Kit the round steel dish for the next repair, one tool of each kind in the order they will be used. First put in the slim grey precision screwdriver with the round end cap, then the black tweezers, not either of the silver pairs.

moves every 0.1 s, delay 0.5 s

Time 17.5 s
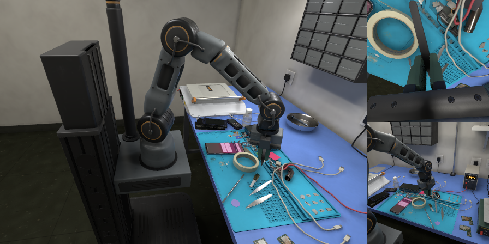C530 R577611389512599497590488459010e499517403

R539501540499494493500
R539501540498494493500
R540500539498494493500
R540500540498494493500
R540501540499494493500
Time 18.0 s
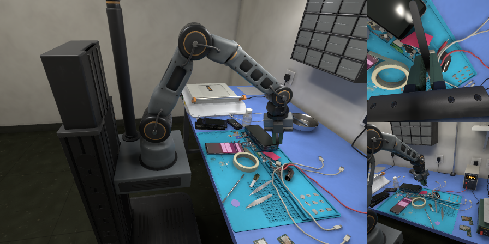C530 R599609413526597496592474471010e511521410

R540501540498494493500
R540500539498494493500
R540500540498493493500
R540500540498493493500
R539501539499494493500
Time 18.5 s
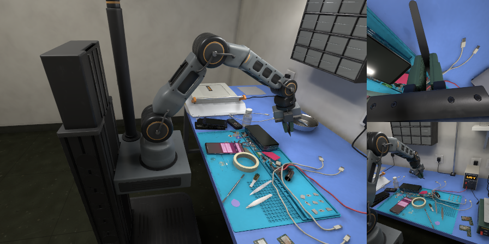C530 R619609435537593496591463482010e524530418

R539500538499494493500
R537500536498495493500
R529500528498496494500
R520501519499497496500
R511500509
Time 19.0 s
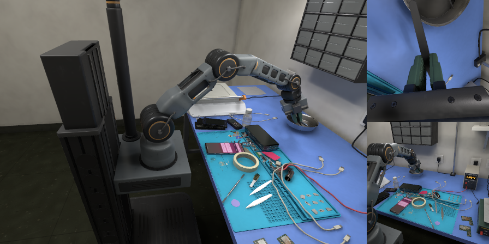C530 R637609454547588498588453492010e535542427

hold
hold
hold
hold
hold
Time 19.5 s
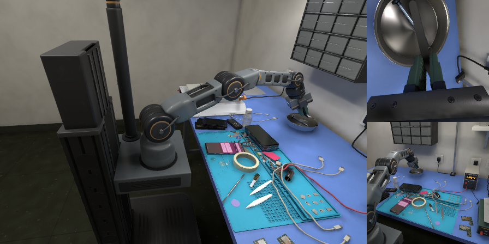C530 R651609470555584500584445500010e545564436

R504508501500500498500
R508517503500499497500
R511526505500499496500
R511529505500500496500
R507525503500500497500
R503519501
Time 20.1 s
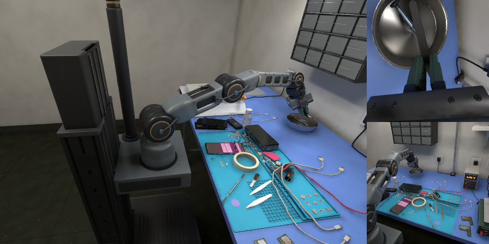C530 R651609470555583500583445500010e546567436

R501509500
hold
hold
hold
R500500500500500500512
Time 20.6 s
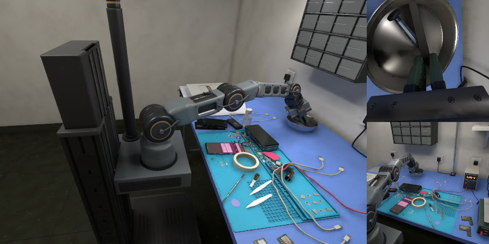C530 R656622472560580500580440500010e548577438

hold
hold
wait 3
R497494500
R492485500500500501500
R486473498500500504500
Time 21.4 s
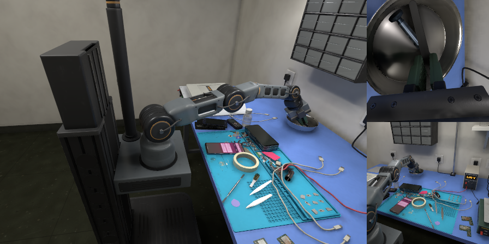C530 R656624472560580500580440500016e548578438

R481464494500500508500
R477462486500500511500
R475466478500500513500
R477474476500500513500
R482481481500500510500
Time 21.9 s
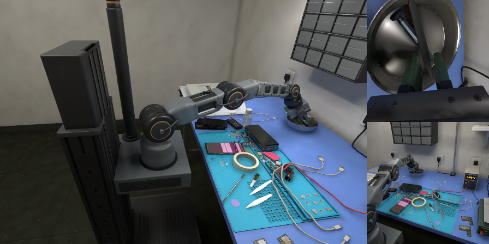C530 R654621472560580500580440500022e547573437

R489489488500500506500
R495496495500500503500
hold
hold
hold
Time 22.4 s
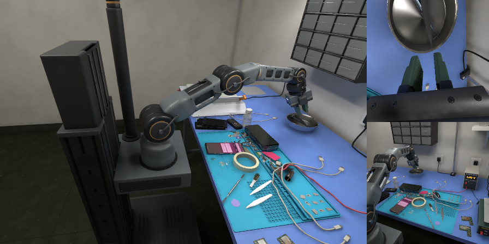C530 R643604464544590500590456500022e543556433

hold
hold
hold
hold
hold
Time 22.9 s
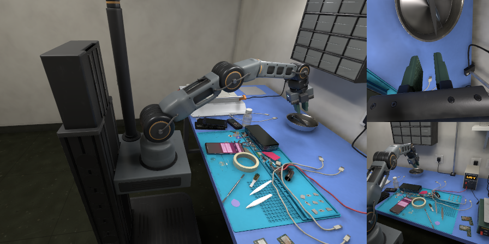C530 R640601461539592500592461501022e542554431

hold
hold
hold
hold
hold
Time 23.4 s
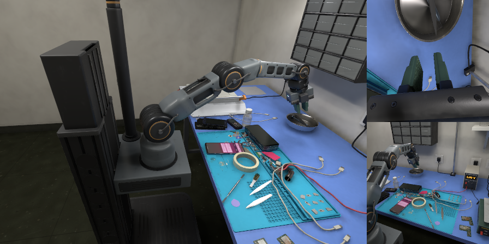C530 R641601461539592500592461500022e542554431

done
